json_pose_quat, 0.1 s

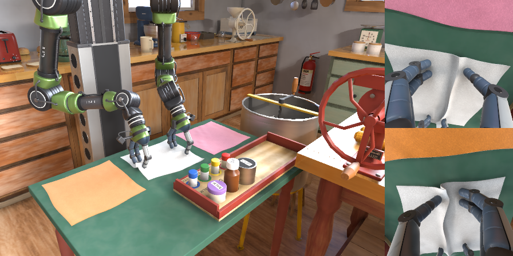R 338 -99 18, 0 0 -100, -100 1 0, 32, tips 0 -22 146, 12 27 147, -12 27 147. L 347 87 17, -1 0 -100, 100 6 -1, 61, tips 0 37 146, 12 -41 146, -12 -40 146. Base. Camera 1152 -595 582, -67 62 -41, 67 74 2
{"right": {"position": [0.338, -0.099, 0.018], "rotation": [0.003, 0.702, -0.712, -0.001], "gripper": 0.032, "thumb": [0.000, -0.022, 0.146], "index": [0.012, 0.027, 0.147], "middle": [-0.012, 0.027, 0.147]}, "left": {"position": [0.347, 0.087, 0.017], "rotation": [0.001, -0.685, -0.729, 0.003], "gripper": 0.061, "thumb": [0.000, 0.037, 0.146], "index": [0.012, -0.041, 0.146], "middle": [-0.012, -0.040, 0.146]}, "base": [0.000, 0.000, 0.000]}

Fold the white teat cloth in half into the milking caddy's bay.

{"right": {"position": [0.338, -0.100, 0.015], "rotation": [0.002, 0.702, -0.712, 0.001], "gripper": 0.016, "thumb": [0.000, -0.017, 0.146], "index": [0.012, 0.026, 0.147], "middle": [-0.012, 0.026, 0.147]}, "left": {"position": [0.347, 0.087, 0.014], "rotation": [0.000, -0.684, -0.729, 0.003], "gripper": 0.056, "thumb": [0.000, 0.032, 0.146], "index": [0.012, -0.041, 0.147], "middle": [-0.012, -0.041, 0.146]}}
